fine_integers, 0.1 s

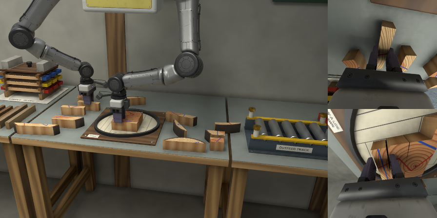R -67 24 866, 0 0 -100, 100 -1 0, 37. L 137 256 851, 0 0 -100, -100 7 0, 22. Base. Camera -1248 -352 1454, 91 13 -40, 15 -99 2
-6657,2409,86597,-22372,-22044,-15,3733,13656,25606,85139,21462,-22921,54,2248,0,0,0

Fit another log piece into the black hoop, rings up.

-6656,2407,86997,-22360,-22040,-17,3733,13656,25605,85539,21465,-22921,45,1435,4,-4,2
